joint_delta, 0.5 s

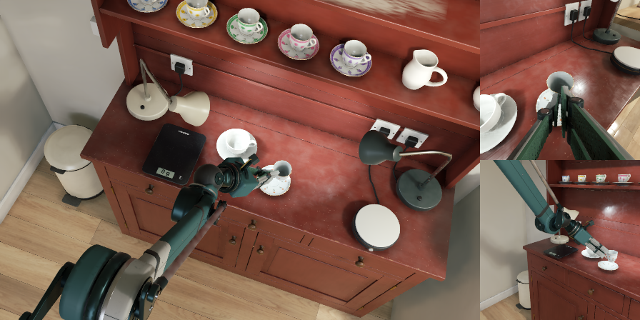R joints 46 37 142 -37 54 -128, 597 -807 110, 5 -76 -64, -100 -7 0, 4. Torso joints 177. Camera 69 -314 1475, 40 -28 -88, -45 -89 8

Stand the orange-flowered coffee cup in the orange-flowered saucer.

R504503530544473438496
